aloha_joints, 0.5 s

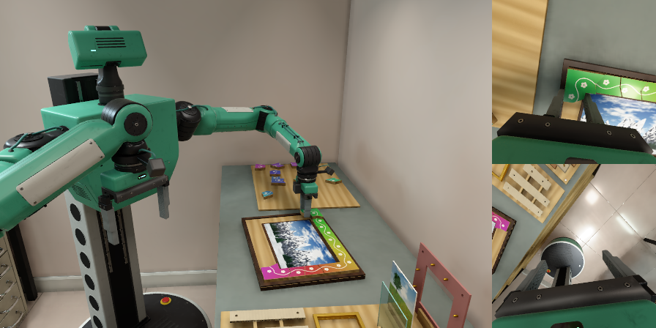R joints 85 49 -58 123 -77 115 -104, 448 -225 293, 0 -1 -100, 0 -100 1, 110. L joints 53 78 -66 114 79 -82 80, 471 443 40, 0 0 -100, 71 -70 0, 38. Torso joints 558. Base. Camera 981 -581 638, -57 75 -35, 80 60 -1
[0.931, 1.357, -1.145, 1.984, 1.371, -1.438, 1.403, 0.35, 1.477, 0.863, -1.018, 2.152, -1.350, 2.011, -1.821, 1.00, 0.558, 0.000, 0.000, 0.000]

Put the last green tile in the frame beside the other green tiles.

[0.963, 1.354, -1.204, 1.977, 1.364, -1.410, 1.406, 0.26, 1.478, 0.862, -1.017, 2.152, -1.348, 2.012, -1.820, 1.00, 0.557, 0.000, 0.000, 0.000]
